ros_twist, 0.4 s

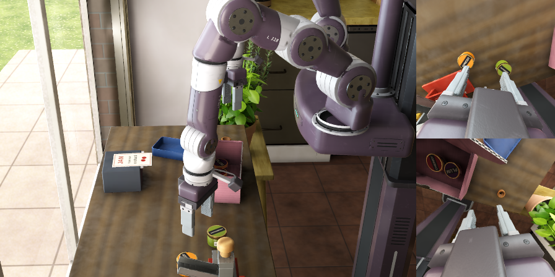R 332 -215 182, -1 0 -100, 57 -82 -1, 50. L 383 311 112, 3 -7 -100, -43 -90 5, 72. Base. Camera 268 1317 871, 8 -88 -47, -100 -9 0

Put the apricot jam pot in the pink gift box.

right_twist: {linear: {x: 0.000, y: 0.001, z: 0.000}, angular: {x: 0.00, y: 0.00, z: 0.00}}
right_gripper: {position: 0.050}
left_twist: {linear: {x: 0.040, y: 0.115, z: -0.055}, angular: {x: 0.14, y: 0.08, z: 0.41}}
left_gripper: {position: 0.072}
cmd_vel: {linear: {x: 0.000, y: 0.000}, angular: {z: 0.000}}
